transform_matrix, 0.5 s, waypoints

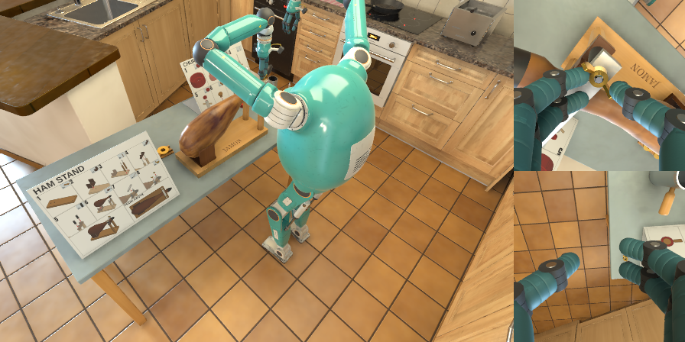R 517 -419 1142, 3 2 -100, 2 100 2, 34, tips 0 -26 145, 12 25 147, -12 25 147. L 323 9 1121, -2 0 -100, -59 81 1, 17, tips 0 18 145, 12 -17 147, -12 -17 146. Base. Camera -448 884 1788, 44 -50 -75, -72 -69 5
right matrix: -0.999 0.018 0.028 0.517 0.019 1.000 0.023 -0.419 -0.027 0.023 -0.999 1.142; gripper: 0.034; thumb: 0.000 -0.026 0.145; index: 0.012 0.025 0.147; middle: -0.012 0.025 0.147
left matrix: -0.810 -0.586 -0.019 0.323 -0.586 0.810 0.003 0.009 0.014 0.013 -1.000 1.121; gripper: 0.017; thumb: 0.000 0.018 0.145; index: 0.012 -0.017 0.147; middle: -0.012 -0.017 0.146
base: 0.000 0.000 0.000

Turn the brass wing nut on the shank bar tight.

right matrix: -0.999 0.018 0.028 0.516 0.019 1.000 0.023 -0.420 -0.027 0.024 -0.999 1.142; thumb: 0.000 -0.027 0.145; index: 0.012 0.025 0.146
left matrix: -0.004 -1.000 -0.014 0.318 -1.000 0.004 0.000 0.010 0.000 0.014 -1.000 1.139; gripper: 0.018; index: 0.012 -0.017 0.146
